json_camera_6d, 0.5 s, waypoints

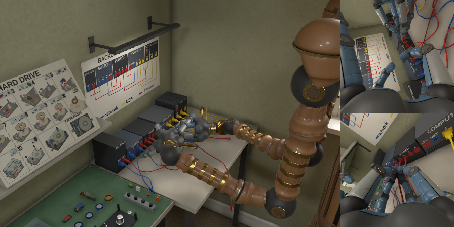R 23 94 1662, -97 11 23, 20 89 41, 0, tips 0 -10 179, 10 1 179, 0 10 180, -10 0 179. L -15 98 1515, -7 -20 98, 63 75 19, 25, tips 0 22 163, 145 0 158, -1 -22 163, -146 0 158. Base. Camera 1011, 0 -87 -49
{"right": {"position": [0.023, 0.094, 1.662], "rotation": [0.160, -0.441, 0.883, 0.199, 0.891, 0.409], "gripper": 0.000, "thumb": [0.000, -0.010, 0.179], "index": [0.010, 0.001, 0.179], "middle": [0.000, 0.010, 0.180], "ring": [-0.010, 0.000, 0.179]}, "left": {"position": [-0.015, 0.098, 1.515], "rotation": [0.776, -0.626, -0.073, 0.627, 0.755, 0.194], "gripper": 0.025, "thumb": [0.000, 0.022, 0.163], "index": [0.145, 0.000, 0.158], "middle": [-0.001, -0.022, 0.163], "ring": [-0.146, 0.000, 0.158]}, "base": [0.000, 0.000, 0.000]}

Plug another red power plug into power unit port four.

{"right": {"position": [0.005, 0.095, 1.707], "rotation": [0.253, -0.834, 0.490, 0.404, 0.551, 0.730], "gripper": 0.000, "thumb": [0.000, 0.008, 0.168], "index": [-0.017, 0.000, 0.161], "middle": [0.000, -0.019, 0.160], "ring": [0.016, 0.000, 0.161]}, "left": {"position": [-0.026, 0.084, 1.486], "rotation": [0.158, -0.987, 0.008, 0.972, 0.157, 0.173], "gripper": 0.025, "thumb": [0.000, 0.023, 0.163], "index": [0.147, 0.000, 0.157], "middle": [-0.001, -0.023, 0.163], "ring": [-0.145, 0.000, 0.158]}, "base": [0.000, 0.000, 0.000]}
